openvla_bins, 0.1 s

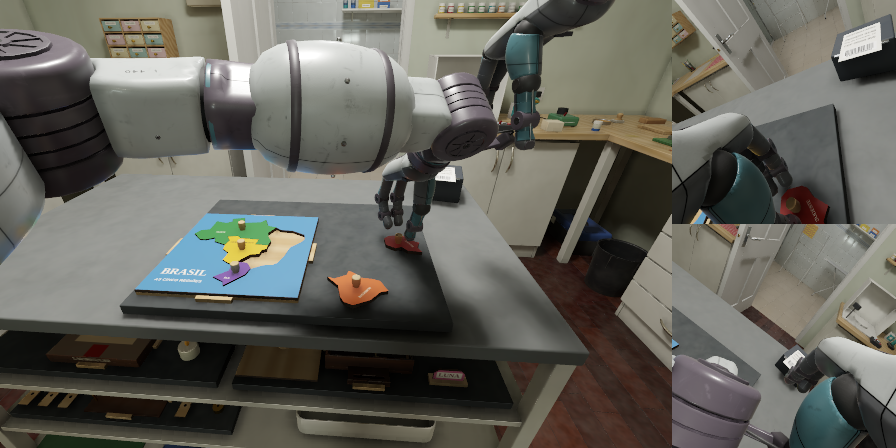R 237 -146 453, 0 87 49, -4 -49 87, 119, tips 21 -14 152, 30 130 154, 6 130 155. L 130 1 607, 0 87 49, 38 45 -81, 33, tips 21 -31 153, 30 -84 155, 6 -84 154. Camera 374, 0 -87 -49

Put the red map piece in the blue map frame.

128 128 128 128 128 128 255 128 128 128 128 128 128 128 128 128 128 132 130 128 128 128 70 128 128 128 128 128 128 128 128 128
